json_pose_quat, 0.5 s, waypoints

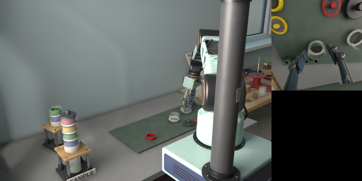R 572 -445 828, 18 5 -98, -25 97 0, 67. Base. Camera -412 620 1436, 76 -55 -34, -60 -80 -3
{"arm": {"position": [0.572, -0.445, 0.828], "rotation": [0.093, -0.125, 0.988, 0.012], "gripper": 0.067}, "base": [0.000, 0.000, 0.000]}

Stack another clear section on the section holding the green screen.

{"arm": {"position": [0.573, -0.445, 0.827], "gripper": 0.054}}
